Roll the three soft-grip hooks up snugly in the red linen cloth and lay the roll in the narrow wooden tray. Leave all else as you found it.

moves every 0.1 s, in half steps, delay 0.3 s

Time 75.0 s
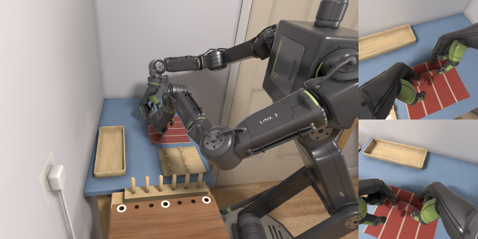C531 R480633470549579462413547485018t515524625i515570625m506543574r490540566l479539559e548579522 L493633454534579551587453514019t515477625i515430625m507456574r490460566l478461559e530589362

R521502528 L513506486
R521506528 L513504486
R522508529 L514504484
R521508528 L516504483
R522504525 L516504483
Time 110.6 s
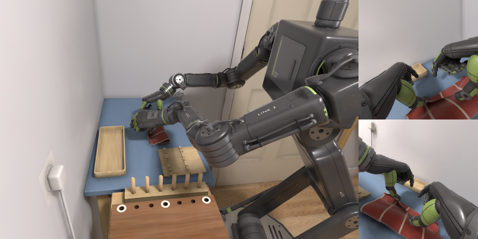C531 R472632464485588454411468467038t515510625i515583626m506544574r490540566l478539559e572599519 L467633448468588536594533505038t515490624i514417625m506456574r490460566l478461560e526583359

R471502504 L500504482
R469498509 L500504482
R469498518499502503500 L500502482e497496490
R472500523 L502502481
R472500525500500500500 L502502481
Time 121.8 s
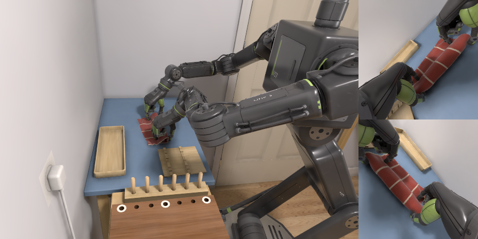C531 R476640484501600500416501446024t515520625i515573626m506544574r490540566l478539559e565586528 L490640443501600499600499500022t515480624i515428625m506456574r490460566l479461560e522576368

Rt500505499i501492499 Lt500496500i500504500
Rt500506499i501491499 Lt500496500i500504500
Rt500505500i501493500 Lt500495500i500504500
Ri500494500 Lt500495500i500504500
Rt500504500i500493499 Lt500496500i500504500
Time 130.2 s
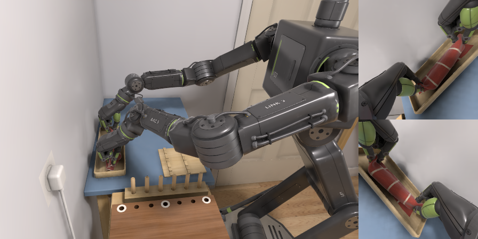C531 R436637443495600499414496450000t513537625i521551626m506545563r490543556l478542551e529583485 L449637401496600499600504497000t515461626i518447626m506455563r490457556l478458551e521568341

hold
R503500501 L502500499
R503502501 L502502499
L502502499
hold
hold
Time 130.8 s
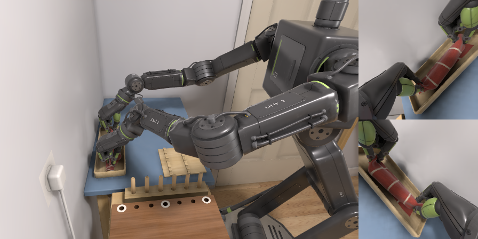C531 R436637443495600499414496450000t513537625i521551626m506545563r490543556l478542551e529583485 L449638401496600499600504497000t515461626i518447626m506455563r490457556l478458551e521568341

Lt501484495i501515495
R503496501t503508497i498492497m500500502r500499501l501499501 L502496499t501490497i500509497m500501502r500501502l500500501
Rt503498499i496504500m500499507r500498504l501499503 Lt500502498i498495499m500500506r500502505l501502505
R503494501t503491499i496514500m500499509r500498508l500498504 L502494499t500510498i497485500m500501510r500504507
R503490501t503490500i496518500m500500506l500499503 L504492500t500512498i497486499m500501509r500502507l501502506
R504484498i498513499m500500505l501498504 L504484500
R506468499t500497500i499505499m500500502r500500502 L504468500i500497500r500499503l500500502
R512452501i499500500m500500502r500500502 L510452502t500501500r500500502l500500501e493474490
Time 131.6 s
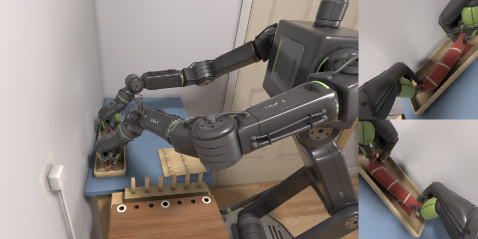C531 R436637443495600499414496450003t515532624i517559626m506543571r490540562l478540555e529583485 L448637400496600499600504497003t515466624i516439626m506456571r490460562l479460556e521568341

R528444506l500500502 L529444508r500500501l500500501
R548444511501500497500i500499500 L549444513501500497500
R571450516501500493500 L569450516502500495500
R583456518501500493500 L583458518501500493500
R590462522503500492500e534502563 L590462522503500492500e503484483
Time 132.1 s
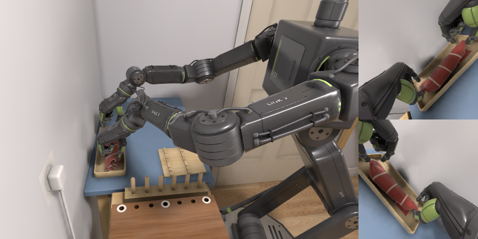C531 R439628443495600499414495450013t515527624i515567625m506544574r490540566l479538558e530583490 L451629401496600499600504497013t515473624i515433626m506457574r490460566l479461559e520564338

R589464520503500492500 L587462521503500492500
R575468516501500493500 L573468516501500493500
R557476511501500493500 L554476513
R532486506 L530488507501500497500
L513496503
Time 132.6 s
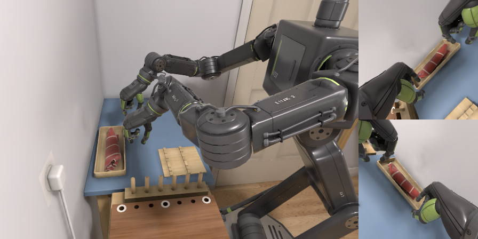C531 R460617449500600501413501450013t515527624i515566625m506544574r490541566l479539559e539584507 L473617406501600501600499497013t515473624i515433626m506457574r490460566l479461559e521560332

hold
hold
hold
hold
hold
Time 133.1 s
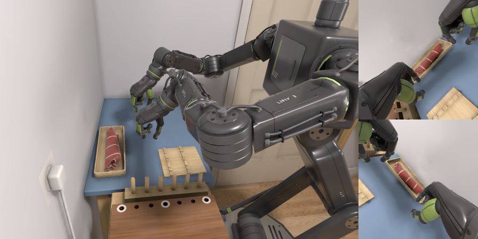C531 R468614451503600502413504450013t515527624i515566625m506544574r490541566l479539559e542584511 L480614408503600501600497497013t515473624i515433626m506457574r490460566l479461559e521559331

hold
hold
hold
hold
hold
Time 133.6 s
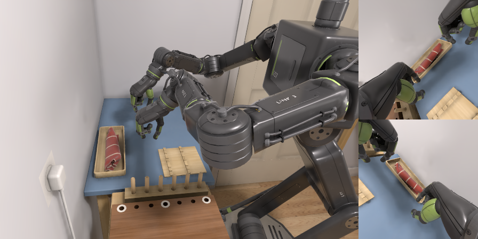C531 R468614451504600502414504450013t515527624i515566625m506544574r490541566l479539559e542584511 L480614408504600501600497497013t515473624i515433626m506457574r490460566l479461559e521559331

hold
hold
hold
hold
hold
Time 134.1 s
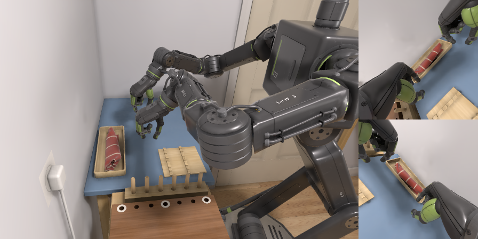C531 R468614451504600502414504450013t515527624i515566625m506544574r490541566l479539559e542584511 L480614408504600501600496497013t515473624i515433626m506457574r490460566l479461559e521559331

done
